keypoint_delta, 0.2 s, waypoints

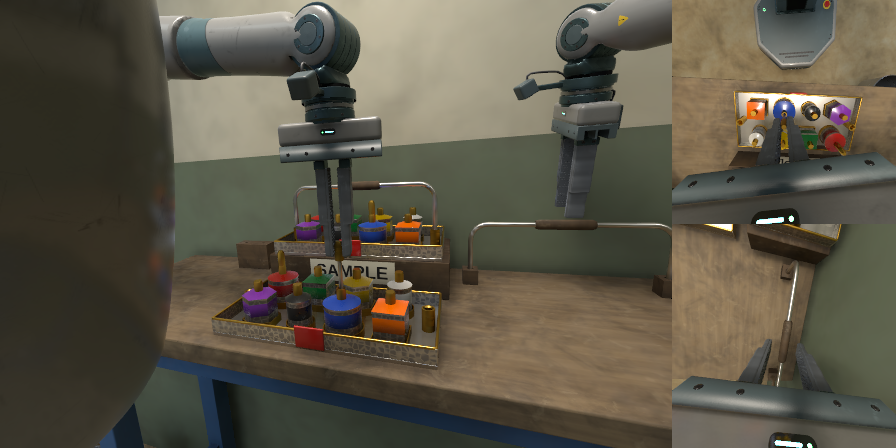R 394 101 536, 6 99 16, 33 -17 93, 46. L -4 117 423, 0 100 0, -99 0 15, 11. Camera 256, -1 20 98, 100 6 0

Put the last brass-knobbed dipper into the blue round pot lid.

R500508502 L501527500510499498489499502
